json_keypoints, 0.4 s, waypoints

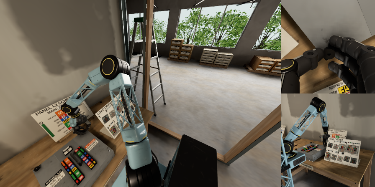R 670 -28 114, -1 0 -100, 58 82 0, 19, tips 0 -20 175, 30 11 176, 0 22 178, -30 11 176. Base. Camera -13 127 837, 44 -70 -56, -85 -53 0
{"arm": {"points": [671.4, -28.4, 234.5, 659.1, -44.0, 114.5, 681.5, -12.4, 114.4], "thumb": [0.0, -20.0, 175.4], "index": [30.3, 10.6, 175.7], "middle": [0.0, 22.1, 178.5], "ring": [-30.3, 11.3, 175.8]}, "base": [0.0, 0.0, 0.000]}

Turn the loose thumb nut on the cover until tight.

{"arm": {"points": [670.3, -25.3, 234.7, 657.9, -26.9, 114.7, 681.6, -23.4, 114.6], "thumb": [0.0, -8.9, 171.5], "index": [30.3, 12.4, 175.6], "middle": [0.0, 11.1, 175.0], "ring": [-30.3, 12.7, 175.6]}, "base": [0.2, 0.0, 0.000]}
